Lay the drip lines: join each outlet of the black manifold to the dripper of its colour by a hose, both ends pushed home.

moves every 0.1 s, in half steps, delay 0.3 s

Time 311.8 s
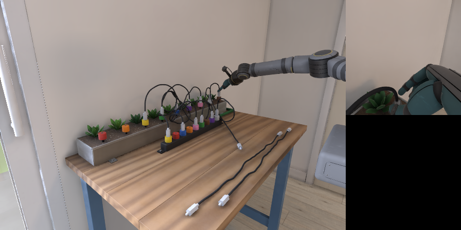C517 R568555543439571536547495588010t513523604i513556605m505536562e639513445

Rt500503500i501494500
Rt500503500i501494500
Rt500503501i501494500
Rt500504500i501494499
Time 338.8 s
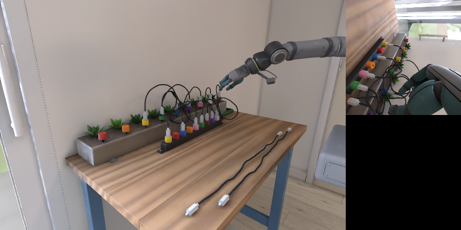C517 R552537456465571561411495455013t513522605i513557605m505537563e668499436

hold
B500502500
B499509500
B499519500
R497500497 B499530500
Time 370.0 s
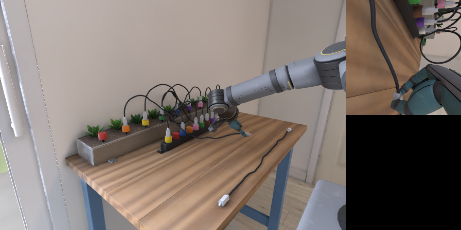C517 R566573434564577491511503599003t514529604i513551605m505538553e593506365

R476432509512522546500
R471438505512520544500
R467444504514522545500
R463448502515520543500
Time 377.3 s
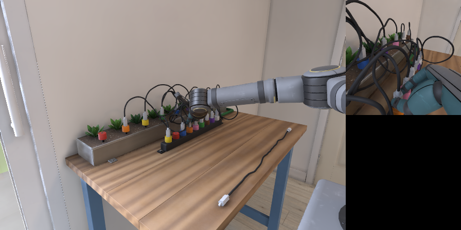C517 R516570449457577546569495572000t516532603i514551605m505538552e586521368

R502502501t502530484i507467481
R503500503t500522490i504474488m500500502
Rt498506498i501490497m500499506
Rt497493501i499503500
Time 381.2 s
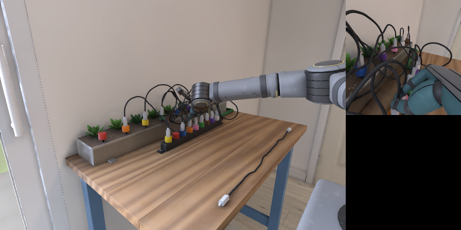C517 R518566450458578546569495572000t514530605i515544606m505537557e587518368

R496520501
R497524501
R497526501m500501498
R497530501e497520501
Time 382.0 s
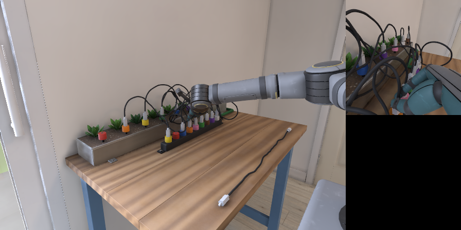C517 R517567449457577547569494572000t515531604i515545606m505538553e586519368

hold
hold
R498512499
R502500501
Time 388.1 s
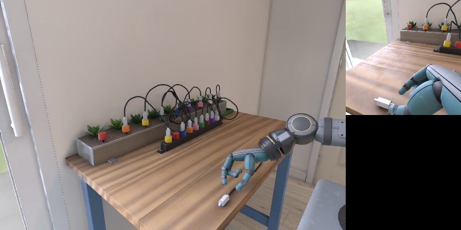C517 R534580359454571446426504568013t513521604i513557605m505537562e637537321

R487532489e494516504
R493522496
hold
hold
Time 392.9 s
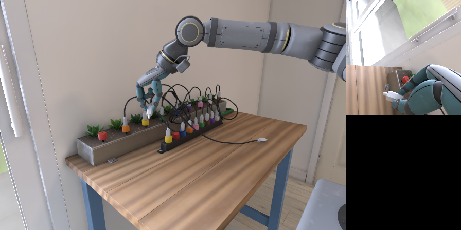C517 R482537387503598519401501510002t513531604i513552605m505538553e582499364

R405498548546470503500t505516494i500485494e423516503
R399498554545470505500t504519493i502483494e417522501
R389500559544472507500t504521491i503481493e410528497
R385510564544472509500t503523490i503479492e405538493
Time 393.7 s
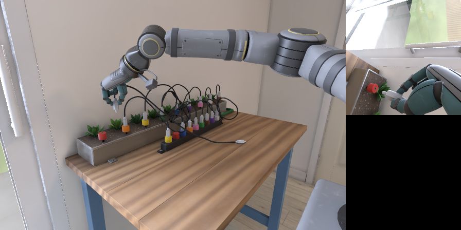C517 R453536402487578561402500479002t514531604i514552605m505538553e558504364

R479586518
R490570509t502521491i502481492
R499544504t501514495i500488496
Rt502511496i501491497
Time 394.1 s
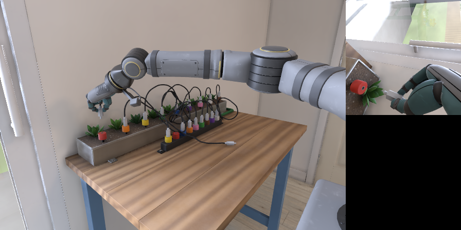C517 R441548409481571568404500472002t514531604i515551605m505538553e549513363

R502508501t501511496
hold
hold
hold
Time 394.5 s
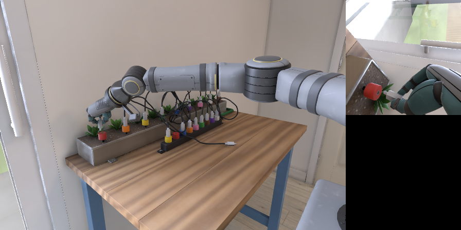C517 R441555409480571568404500471002t514530604i513552605m505538553e549515363

hold
hold
R501498498
R503498499
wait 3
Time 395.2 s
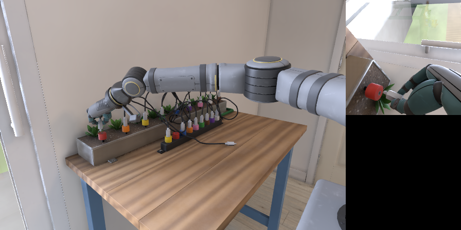C517 R441555409480571568404500471002t514530604i513552605m505538553e549515363

R503498499505500498500
R503500499510500495500
R504500499513500494500
R504502499513500494500
Rt499511496
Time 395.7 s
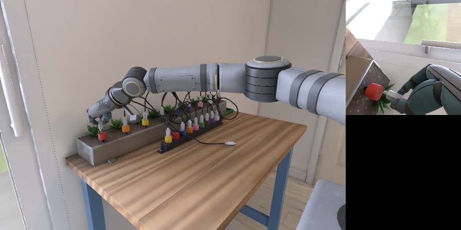C517 R441555409480570568404501471002t514530604i513552605m505538553e549515363

R502504501
hold
R500502500
hold
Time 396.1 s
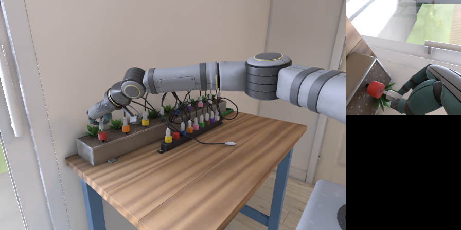C517 R441555409482566573404505472002t514530604i513552605m505538553e549514363

hold
hold
R500500500
R500502500501500503500
R500504500
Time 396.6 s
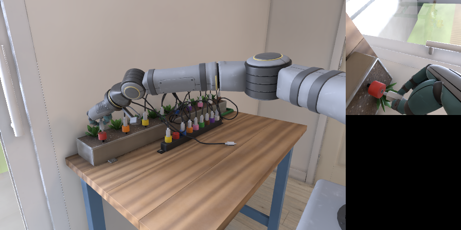C517 R441556409482566573404506472002t513530604i513552605m505538553e549514362

R500506500
R500506500
R500508500
R502508501
R502508501
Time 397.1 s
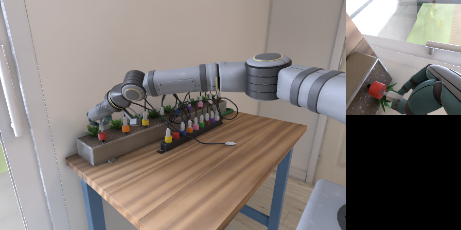C517 R441557409482566573404505472002t513530604i513552605m505538553e549514363

hold
R502504501t502512496i501488496
Rt503514495i502485495
Rt504517494i503483494
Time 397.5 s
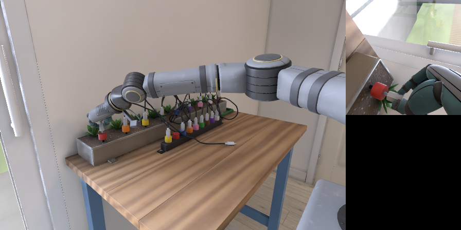C517 R441558409481566573404505472002t512531604i513553605m505538553e549514363

Rt504519493i503481493
Rt504521491i504479492
Rt504527487i505474488
Rt506532482i507469483
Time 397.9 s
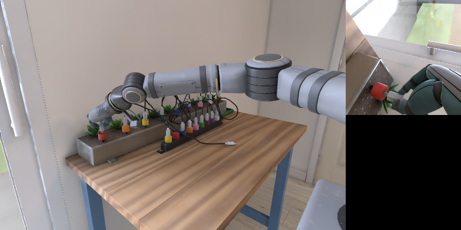C517 R441558409481566573404504472002t512531604i513552605m505538553e549514363

Ri507468482
R504506501t506532481
R504508501i507467481
R505512504
R505514504
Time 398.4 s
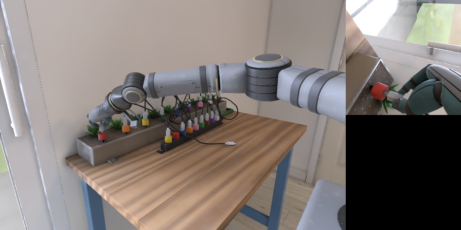C517 R441558409481566573404504472000t512532604i513552605m505538553e549514363

R504516506
R506518506
R506520506e503516503
R508522507
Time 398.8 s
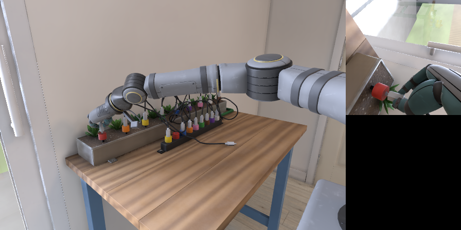C517 R442558409481565573404504471000t512533604i513552605m505538553e550515363

R508522509499502497500
Rt506530483
R506516508
hold
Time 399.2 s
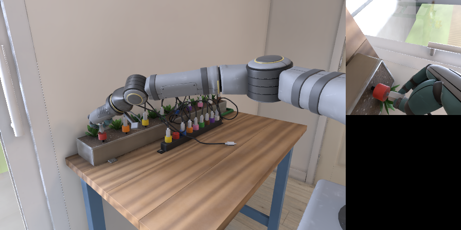C517 R442559409480565573404504471000t512533603i513553605m505538553e550516363

hold
R502508505
R499500504t505523489i505473488
Rt502508497i502490497
Rt499500500i500501500
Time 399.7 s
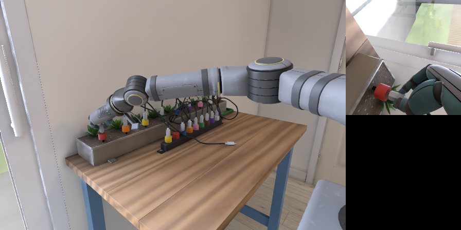C517 R442559409480565573404503471000t512533603i513553605m505538553e550516363

R501502503t499499500i500502500
Rt500499500i500502500
Rt500498500i500501500
Rt500497500i500503500
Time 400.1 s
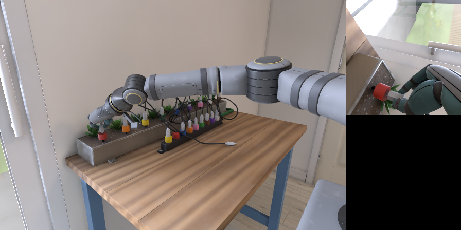C517 R442559409481566573404504472003t512531604i513555606m505538553e550516363

Rt500497499
Ri500501500
Rt501496500i500498500m500499504
R502498501499500502500t501496501m500498506
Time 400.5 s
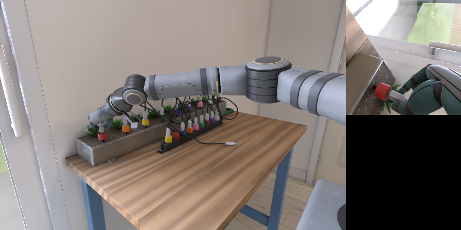C517 R442559409482566573404505472006t511529604i513557606m505538553e550516363

R500490500498500506500m500499507
R500482500497500509500t501498501m500498504
R497476501497500514500m500499503
R497474501497500514500t500499500m500500502
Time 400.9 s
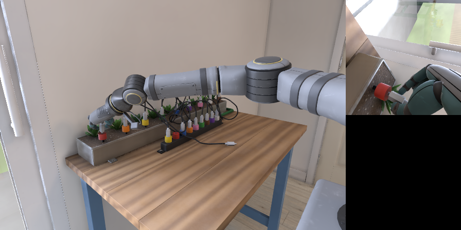C517 R442559409482566573404505472009t512526604i513557606m505537556e550516363

hold
R500488500498500506500
Rm500501501
R500498500499500502500
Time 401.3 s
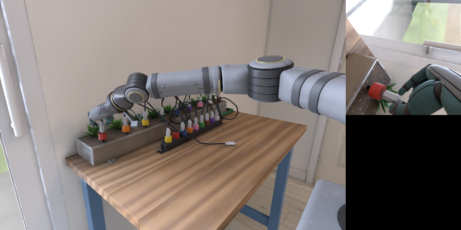C517 R441556409477566572404498472010t513524604i513556606m506535561e552515364

Rm500501501
hold
hold
R504500501
R506502502t500502500i500496500
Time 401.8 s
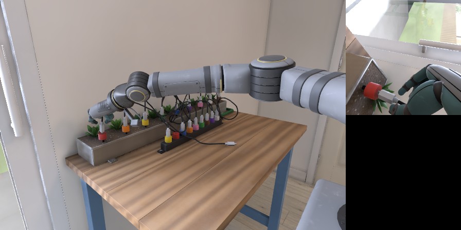C517 R441555409476566572404496472011t512523604i513556606m506537562e552515364

Rt500504500i500494500
R504502501t500504500i500494500
Rt500504500i501493500
Rt500504500i501493500
Rt500504500i500498499
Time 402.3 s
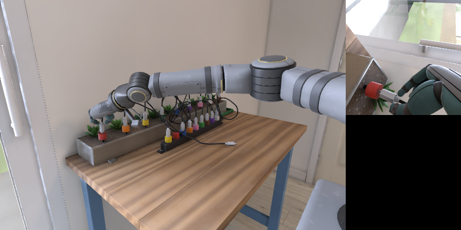C517 R442555409476565572404496472006t513526604i513552606m506537562e553515364

Rt500502500
Rt501505498i502490497
Rt501511496i503483495m500500497
Rt502516494i504479492
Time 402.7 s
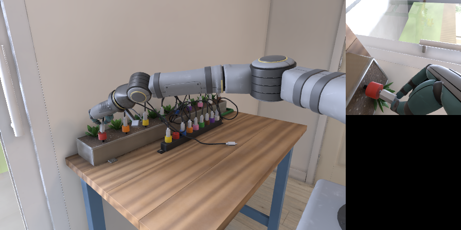C517 R442555409476565572404496472002t513529605i513549606m506537562e553515364

Rt501517494i503480491
R498504499m500500497
R496504499
R496508499i503482492m500500497
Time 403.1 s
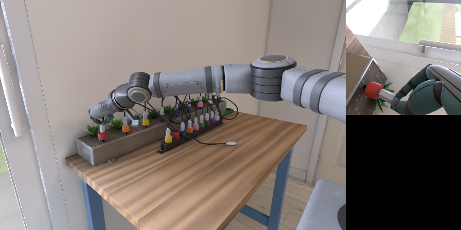C517 R442555409476565572404495472000t514530604i514544605m506537559e553515364

R498512499i502482492m500500497
R502516501
R501518503
R503522503t502517494m500500498
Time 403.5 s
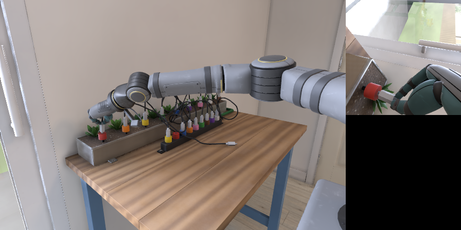C517 R441555409476565572404495472000t513529604i514544605m506537556e552515364

R502526505
R502530505
R502534507
R502536507
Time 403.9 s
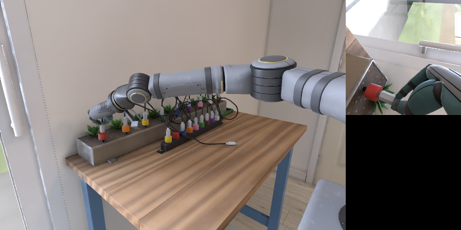C517 R441555408475565572404495472000t512530604i514544605m506537554e552515364

R501540509
hold
hold
hold
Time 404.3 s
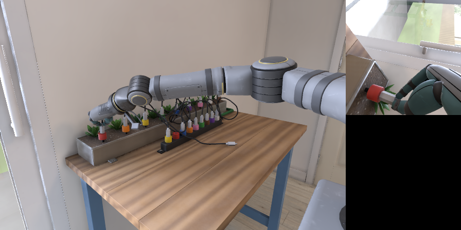C517 R441556408475564572404494472000t512531604i514545606m506537553e553516364

R503516503
R501504498i504480491m500501499
R501500496t503510497i502487495m500500501
Rt502498499i500501498m500499506
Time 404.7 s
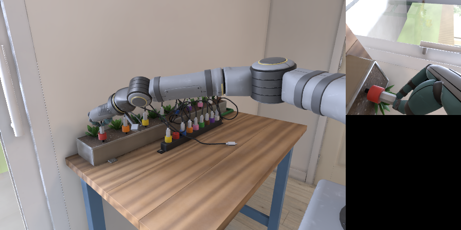C517 R441557408474564572404494471000t511532604i514545606m506537553e552516364

Rt501491500i499511499m500499505
Rt501489500i499512499
Rt501489501i499513500m500499503
Rt500495501i499506500m500499503
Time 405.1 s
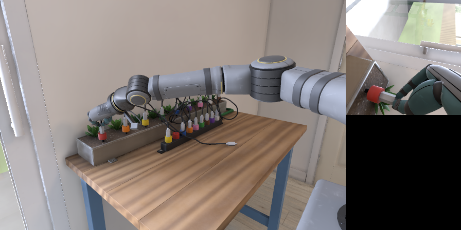C517 R441557408476565572404495472000t512530603i513548605m506536558e552515364

Ri500501500
R501496498t500501500
R505486487m500501501e509498503
R510470472e521488505
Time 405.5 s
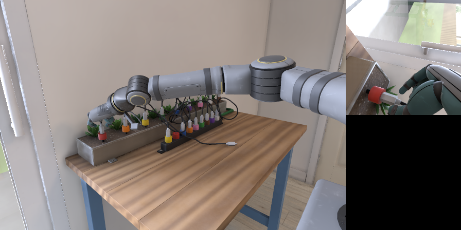C517 R441557408476565572404496472015t513520605i512559605m506535561e552515364

R518448453e532472507
R525428441m499501501e540458505
R531406434500502500500e542444502
R537388435500504500500e541434497
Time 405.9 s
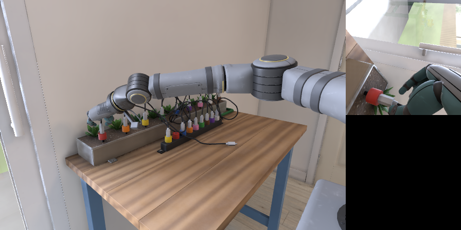C517 R442553405476565572404496472013t513521604i513558605m506536561e555514365

R550382445498516499500e543428492
R566388457499526497500e545424486
R589424474499538497500e553436487
R609464491499546497500e563450490
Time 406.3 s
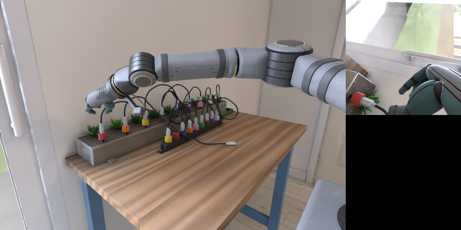C517 R447540396477565572404495473014t513521604i513558605m505537562e560507365

R619502505499550497500e564466492
R620526514499554497500e557478494
R612538517497554497500e546484495
R607540520497554497500e535488495
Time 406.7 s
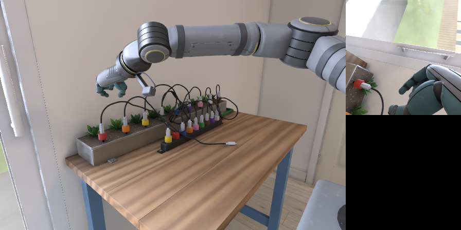C517 R460529392491566575400496492014t513521604i513558605m505537562e568497363

R602536522496554499500e529490495
R598532527498554499500e525492496
R595526532498554499500e520494496
R593524538497554497500e516496497
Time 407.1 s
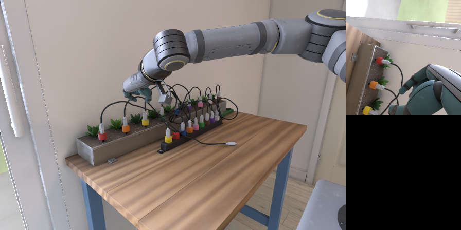C517 R481535395516567573403498523014t513521604i513558605m505537562e577494362

R589518543497554497500e513498498
R588514547496552499500e511498498
R586510551498552499500e511500499
R586508553498552499500e511500499
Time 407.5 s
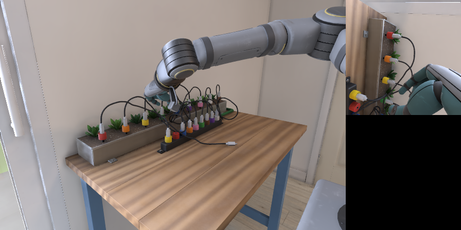C517 R496539400536568564413499550014t513521604i513558605m505537562e580493362

R587508555496554499500e508502501
R587508555496554499500e508504501
R589508556496554499500e508506503
R591508556498552499500e509508503
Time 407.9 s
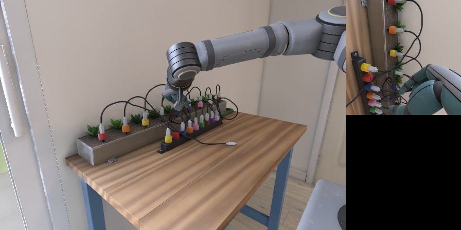C517 R509540407552568551430500572014t513521604i513558605m505537562e582493362

R594508560497552501500e511510504
R598512561497552501500e511512504
R599520563497552501500e511518506
R599534563497552501500e508526509
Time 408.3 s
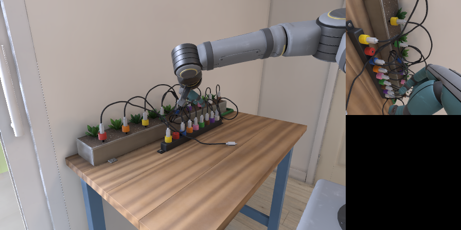C517 R524541415564569533453501588014t513521604i513558605m505537562e583494362

R594560560497552501500e501540515
R586588553497550501500e493554521
R569612545500546500500e483566524
R555626536500540500500e477574524
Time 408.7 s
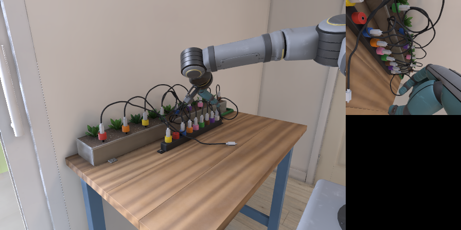C517 R539546424570570513479503598014t513521604i513558605m505537562e585497363

R542626527500528500500e481570519
R535618521e491564514
R527598514
R521578512
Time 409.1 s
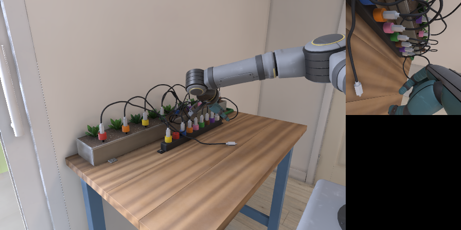C517 R549564430571570496503503600014t513521604i513558605m505537562e582508367

R513550506
hold
hold
hold
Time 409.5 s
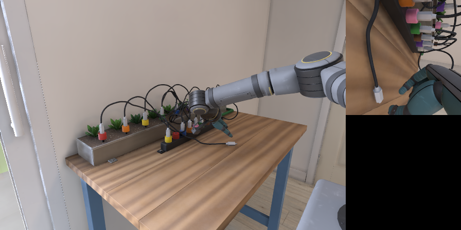C517 R553578432571570494505503600014t513521604i513558605m505537562e581515368

R500500500
hold
R500500500
R502510501
R502520501
R504530501500502500500
R502536501
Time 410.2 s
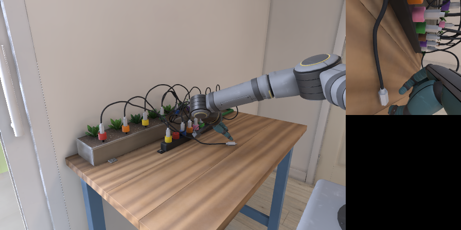C517 R553579432571571494505503600014t513521604i513558605m505537562e582515368

R502534501
R500528500
hold
hold
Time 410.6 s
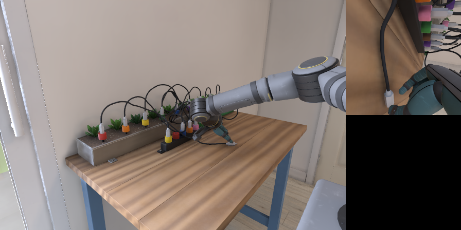C517 R553583433571571494506503600014t513521604i513558605m505537562e581517368

hold
Rt500502500i500499500
Rt500504500i500497500
Rt500504500
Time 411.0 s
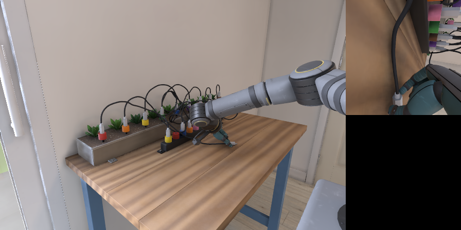C517 R553586433571571494506503600013t513522604i513558605m505537562e580519369

Rt500504500i500496500
R503502499t500504500
Ri501496500
Rt500504500i501495500
Rt500504500
Rt500504500i501494500
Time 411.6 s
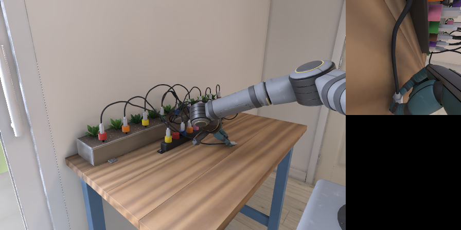C517 R553586433571571494506503600007t513527604i512556605m505537562e580519369

Rt500505498i501493498
Rt501517493i503481493m500500498
Rt503527486i506471485m500500497
Rt504529484i507469483
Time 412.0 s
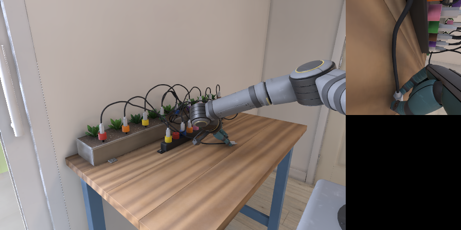C517 R553586433571571494506503600004t513529605i512555606m505537562e580519369

Rt504529485i506470484m500500497
hold
Rm500500497
hold
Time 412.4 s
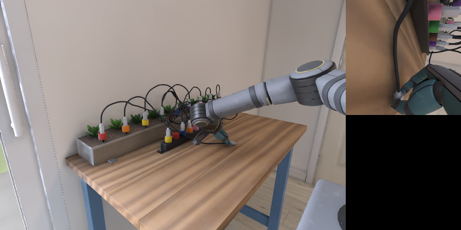C517 R553586433571571494506503600000t513532603i513552605m505537560e580519369

hold
R498482499t503526486i505473486m500500498e504494499
R497460501499500502500t503525488i505474488m500500498e509484499
R499432504499502508500t503523489i505475489m500500498e520470496
R498412506501506515500t501517493i503481493m500500498e525460494
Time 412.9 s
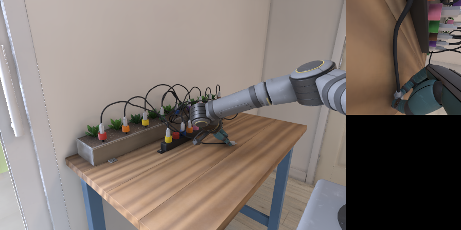C517 R553586432571571494506503600000t513531604i513552605m505537556e580519369

R498404506504512527500t500509497i502489497m500500498e535458491
R496402507505518535500m500501498
R492408506507520542500i501489497
R486412504508520545500
